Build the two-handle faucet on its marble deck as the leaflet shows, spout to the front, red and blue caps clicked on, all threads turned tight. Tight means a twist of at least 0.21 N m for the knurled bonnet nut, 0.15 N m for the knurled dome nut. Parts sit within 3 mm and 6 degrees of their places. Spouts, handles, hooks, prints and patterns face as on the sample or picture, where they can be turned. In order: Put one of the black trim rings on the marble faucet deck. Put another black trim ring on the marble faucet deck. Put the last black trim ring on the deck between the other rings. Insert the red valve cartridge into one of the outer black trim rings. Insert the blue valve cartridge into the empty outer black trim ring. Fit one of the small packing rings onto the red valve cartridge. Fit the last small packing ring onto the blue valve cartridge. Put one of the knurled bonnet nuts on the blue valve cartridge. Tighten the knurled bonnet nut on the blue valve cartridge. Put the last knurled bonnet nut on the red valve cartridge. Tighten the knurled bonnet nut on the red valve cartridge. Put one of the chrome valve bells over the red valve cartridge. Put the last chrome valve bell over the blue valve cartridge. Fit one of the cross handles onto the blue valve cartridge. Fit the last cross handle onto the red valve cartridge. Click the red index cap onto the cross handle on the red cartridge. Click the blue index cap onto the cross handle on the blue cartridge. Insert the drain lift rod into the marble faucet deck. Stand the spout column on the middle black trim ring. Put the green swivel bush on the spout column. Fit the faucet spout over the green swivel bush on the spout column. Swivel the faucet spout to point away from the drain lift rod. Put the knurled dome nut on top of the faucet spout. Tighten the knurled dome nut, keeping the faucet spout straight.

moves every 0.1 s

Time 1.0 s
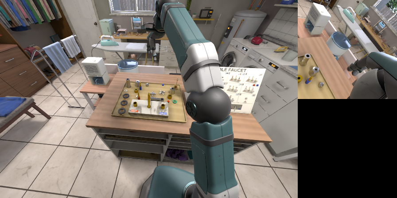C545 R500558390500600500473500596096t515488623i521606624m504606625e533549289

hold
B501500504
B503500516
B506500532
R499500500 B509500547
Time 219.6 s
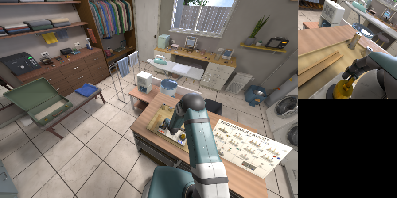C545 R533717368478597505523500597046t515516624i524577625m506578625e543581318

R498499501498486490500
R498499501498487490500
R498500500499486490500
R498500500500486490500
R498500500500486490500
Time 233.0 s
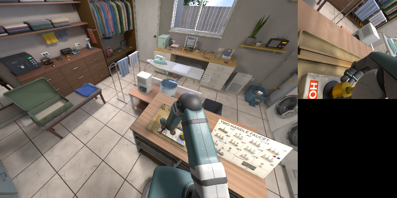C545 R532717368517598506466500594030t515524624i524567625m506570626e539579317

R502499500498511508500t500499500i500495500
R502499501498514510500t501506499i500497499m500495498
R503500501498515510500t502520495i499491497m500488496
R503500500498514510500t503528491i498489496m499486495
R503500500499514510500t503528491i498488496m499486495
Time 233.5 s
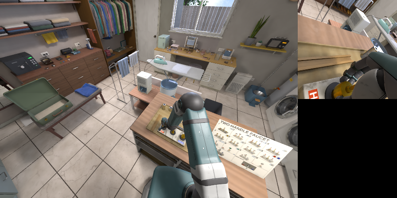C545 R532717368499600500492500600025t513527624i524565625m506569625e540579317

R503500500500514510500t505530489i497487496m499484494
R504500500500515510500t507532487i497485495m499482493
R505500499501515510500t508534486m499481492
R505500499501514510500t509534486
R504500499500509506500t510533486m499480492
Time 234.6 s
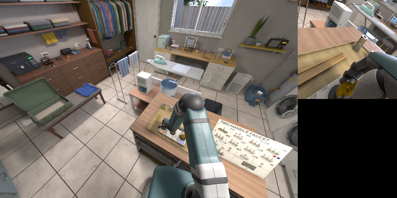C545 R531717369482598503517500599023t511528623i524562625m506570625e541580317

hold
R504500499500502501500t511528489i498488495m500482493
R505500499500503502500t505512497i499495498m500492498
R505500499500504502500t499499500i500501500m499500500
R505500499500504503500t499497500i499503500m499502500
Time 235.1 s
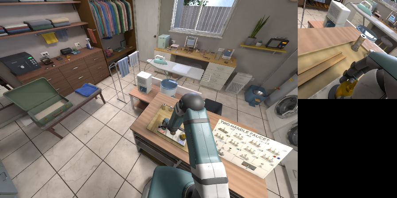C545 R532717368480598504520500598026t511527624i525564625m506572625e542580317

R504500499500503502500t500496500i499504500m499504500
Rt502488500i500512500m500511500
Rt503489501i500513500
Rt503493501m500504500
R501498500t502495501i500506500m500501500
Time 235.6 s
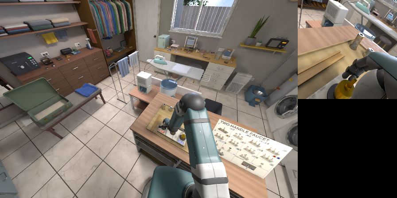C545 R532717368479598505522500598050t514515624i524579625m506581626e542581318

R501492500t501490500i500509500m500506500
R500484500t501491500
R501470502
R503462506
R510469521500502500500
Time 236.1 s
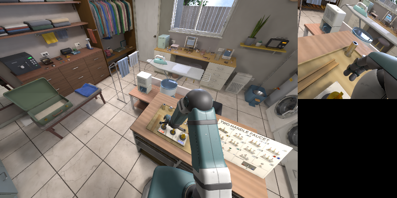C545 R534703371479598505522500597066t515506625i524587625m506587626e543571312

R517482537500504500500
R520494546500504500500
R522501548500504500500
R523505547500504500500
R523508546500504500500
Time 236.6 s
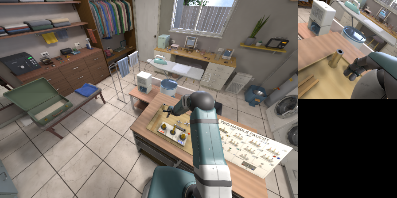C545 R545702396479598506530501595066t515506625i524587625m506588625e549576315

R523511546501503500500
R523512546501503500500
R522514546501503500500
R522516545501503500500
R521519541501502500500
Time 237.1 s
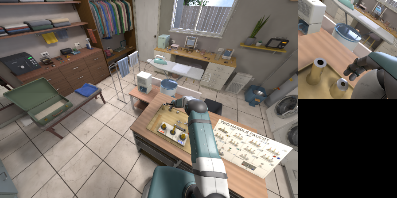C545 R556709421480598507536501593066t515506625i524587625m506588625e554596323

R518522536501502500500
R512521523
R506517510
R502510502
hold
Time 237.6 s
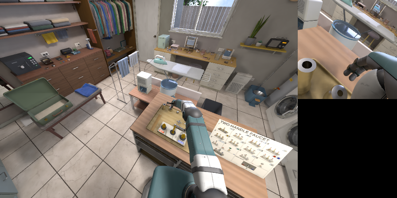C545 R560718429480598508537500593066t515506625i524587625m506588625e556615326

hold
R500500500500500500500
hold
R500501500t500505500i500494500m500495500
R500504500
R500508501t500505500m500495500
R500512501t500504500i500495500m500495500
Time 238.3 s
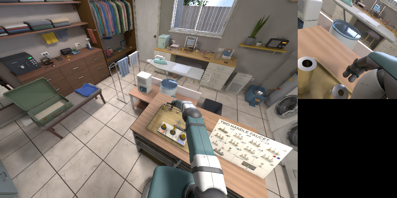C545 R560720429480598508537500593057t515510625i524582625m506583626e556617326

R500513500t500504500i500495500m500495500
R501511500t500504500i500495500m500495500
R501509500t500504500i500495500m500495500
R500505500t500504500i500495500m500495500
Rt500504500i500495500m500495500
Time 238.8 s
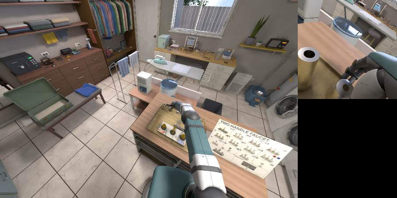C545 R560725429480598508537500593044t515516625i524575625m506575626e556623326

R500500500t500504500i500495500m500495500
Rt500504500i500495500m500494500
Rt500502499i499500500m500499499
Rt500507499i499498500m500497499
Rt501513498i499496499m500496498
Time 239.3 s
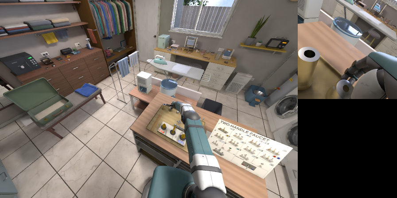C545 R560725429480598508537500593039t515518624i524572626m506573625e556623326

R500499500t501514498i499494499m500494498
R499493498t501514498i500493499m500492498
R498486495
R492478483500499500500
R487473470500498500500
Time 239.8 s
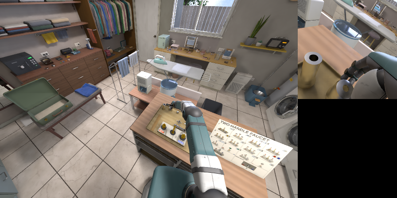C546 R558718424480598508536500593038t515519624i524571626m506572625e555613326

R483472461500498500500
R481473457500497500500
R479474455499497500500
R478476454499497500500
R479477453499497500500
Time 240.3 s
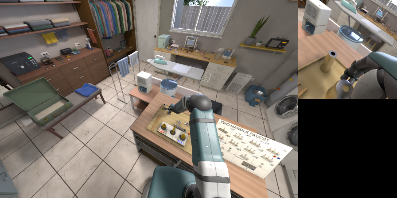C545 R548704400480598508531499595038t515519624i524571626m506572625e551584319

R478478453499496500500
R477480453499496500500
R478482453499496500500
R478485454499496500500
R479489457499496500500
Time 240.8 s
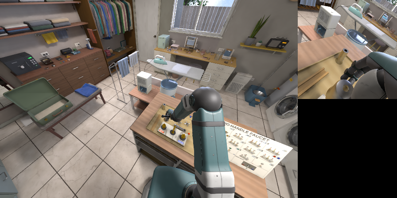C545 R537694375479598506524499597038t515519624i524571626m506572625e546565308

R485499470499497500500
R491507484499498500500
R495508494
hold
hold
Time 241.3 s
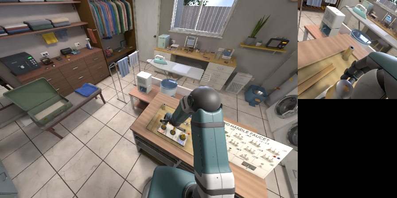C545 R533696368479598505522500598038t515518624i524571626m506572625e543563306

hold
hold
R500506502
R500513503
R501519503
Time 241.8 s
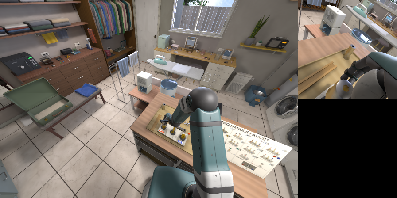C545 R533700369479598504522500598038t515519624i524571626m506572625e543565308

R501523501
R500520500
R500515499
R500517499
R501523499
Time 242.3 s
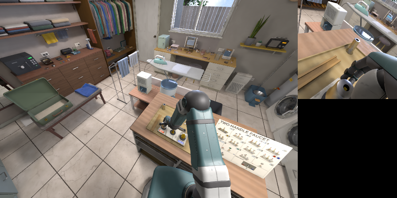C545 R533711370479598504522500598038t516519624i524571626m506572625e543574314

R500520500
R500513500
R500506500
hold
hold
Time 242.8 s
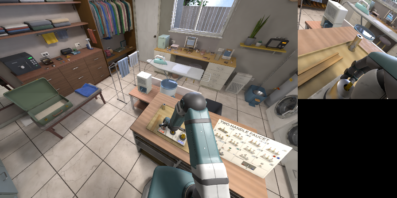C545 R533715370479598505522500598037t516518624i524570626m506571625e543579317

R500502499
R500500499
R501500498
hold
R502500499
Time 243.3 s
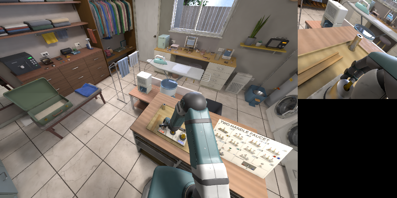C545 R533715369479598504522500598038t516519624i525570626m506572625e543579317

R502500502
Rt499514497m500494498
R500499503
R499500503
R499500502
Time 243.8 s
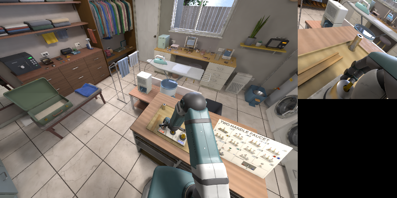C545 R533715370479598504522500598038t515517624i524569625m506571625e543579317

R499499500
R498499499
R499500499
R501500498
R502499498
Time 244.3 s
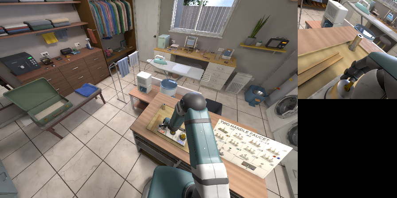C545 R533716369479598505522500598038t514518624i524570626m506572625e543579317

R502500499
R501502501
R500503501
R500502501t502515498i498494498m500494499
hold
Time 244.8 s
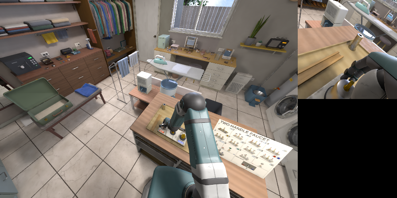C545 R533716369479598505522500598038t515518624i524570625m506571625e543580317

hold
Rt501511498i499496499m500496499
Rt500504500i500498500m500499500
R500499500t499499500i500501500m500501500
R500498500t499497500i500503500m500503500
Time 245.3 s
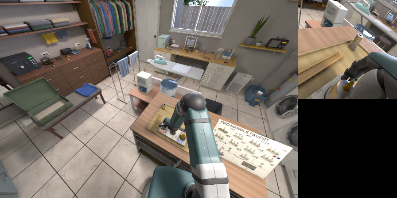C545 R533716369479598505522500598040t515516625i524571625m506572625e543580317

R500491500t499495500i500505500m500505500
R500482500t500486499i500517500m500516500
R501468500t500490500i500515500m500514500
R503457500500501500500t500494500m500510500
R512454501500503500500i500503500
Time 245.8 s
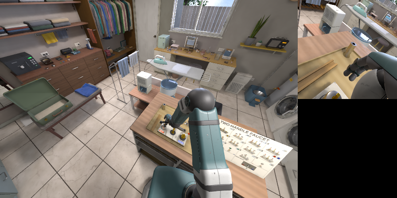C545 R535700370479598505523500597067t515505624i524587625m506588626e544569310

R523457501500505500500t500501500
R537469503500508500500
R547482504499510500500
R552494504499511500500
R554502504500512500500
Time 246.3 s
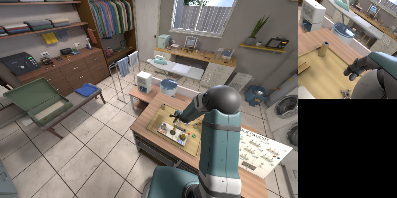C545 R557689372480598508539500592067t515506624i524588626m506588626e553558301

R555509503500512500500
R555513503500511499500
R554516503500510499500
R553518502500510499500
R552520501500510500500
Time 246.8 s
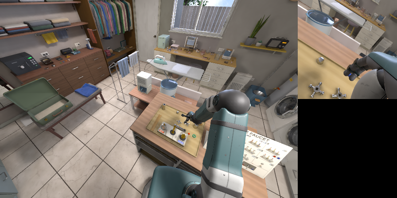C545 R585697374482598512557501582067t515506624i524588626m506588626e568566305

R551522501501509500500
R550524501501509499500
R548525501500508499500
R545527501500508500500
R540528500500507500500
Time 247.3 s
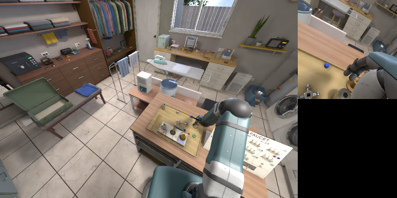C545 R610711375484598514570501572067t515506624i524588626m506588626e582580309

R526524499
R512519499501501499500
R504510499
hold
R500500499500500500500
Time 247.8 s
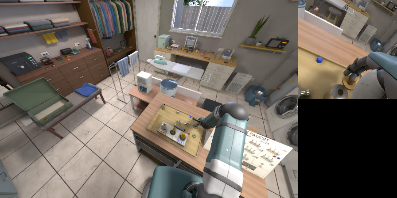C545 R615718375485598515571500570067t515506624i524588626m506588626e586588311

hold
hold
hold
R501504501t500505500i500496500m500495500
R502509502
R501512502i500496500m500495500
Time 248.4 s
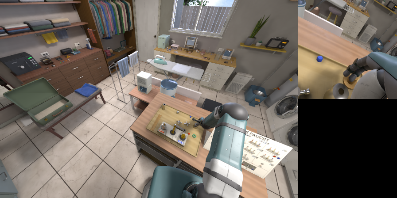C545 R616720375485598515571500570061t515509624i524585626m506585626e587590311

R501513501t500504500i500495500m500495500
R501511500t500504500i500495500m500495500
R500509500t500504500i500495500m500495500
R500505500t500504500i500495500m500494500
Rt500504500i500495500m500494500
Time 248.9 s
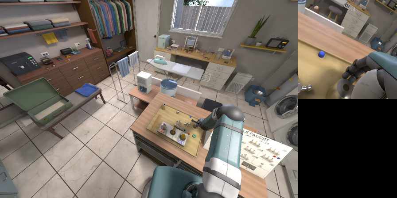C545 R616725375485598515571500570048t515514624i524578626m506577626e587594312

Rt500504500i500495500m500494500
Rt500504500i500494500m500494500
Rt500504500i500494500m500497500
Rt500499500i500494500m500500499
Rt500502500i500499500m500498499
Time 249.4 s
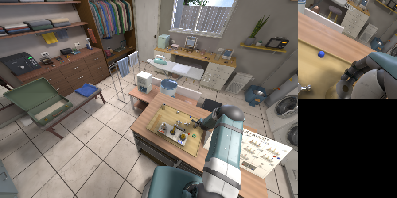C545 R616725375485598515571500570040t515517625i524571626m506572626e588594312

R500499500t500508499i500497499m500495499
R499493499t501514498i499496499m500493499
R497485498t501511498i499496499m500495499
R489474492500499500500t501511498i499495499m500494498
R479466484500498500500t501512498m500493498
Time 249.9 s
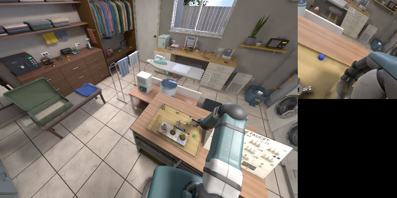C546 R614719374485598515571500571038t515518624i524571626m506571626e586588311

R470464478500497500500t500513498i499494499m500492498
R465467474500496500500t500514498i499493499
R461470471499496500500t500515498
R459473470499495501500m500492497
R458476470499495500500
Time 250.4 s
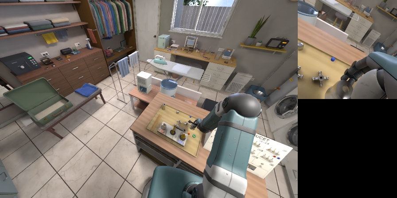C545 R595701359484598514565500576038t515518625i524570626m506571626e576567303

R458478469500494500500
R458483470500493500500
R460489472499493501500
R471500480499495501500
R484508490
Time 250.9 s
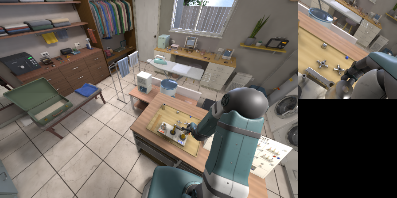C545 R576694344483598512557500582038t515518625i524570626m506571625e566557297

R493508497
hold
hold
hold
R500504502500498499500
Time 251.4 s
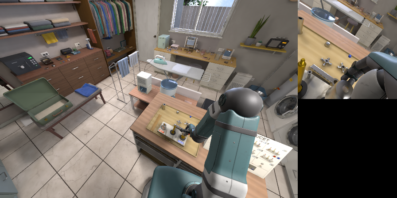C545 R574696343482598512556500583038t515518625i524570626m506571625e566558299

R501509503501496497500
R501517502
R500523501
R500521501
R501517500
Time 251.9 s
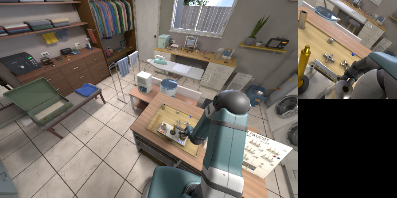C546 R574705344484598512553498585038t515518625i524570626m506571625e568567306

R501519499
R500523498
R500521500
R500514500
R500507500
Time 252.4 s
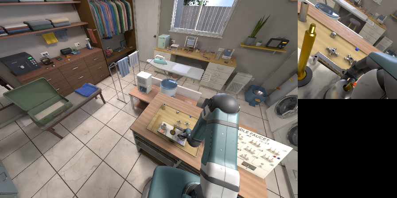C545 R574715344484598512553498585037t515518625i524570626m506570625e570576312

hold
hold
R500502499
R500500499
R500500499
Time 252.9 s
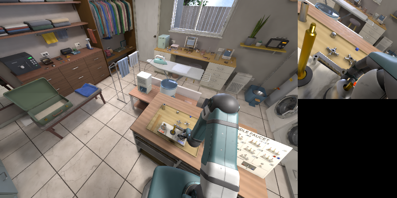C545 R574715344484598512553498585037t515518625i524570626m506571625e570576312

R501501498
R501501499500500500500
R502500501
R502499502
R501499502
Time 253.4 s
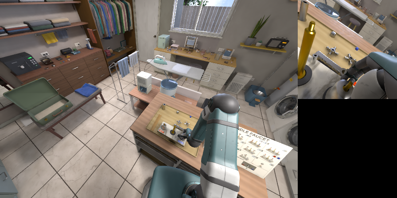C545 R574715344485598512553498585038t515517625i524569626m506570625e571577312

R500499502
R499499502
R498499501
R498499500
R499500499
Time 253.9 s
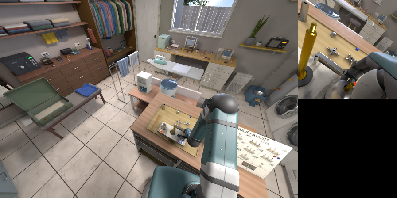C545 R574715344484598512553498585038t514517625i523569626m506570625e570577312

R500500498
R501500498t502515497i500495498m500493498
hold
R501502500
R501503501
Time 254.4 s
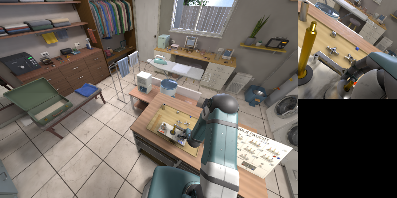C545 R574716343485598512553498585037t515518624i524570625m507570625e570577312

R500502502
hold
R500500500
hold
Rt501511499i499496500m499495499
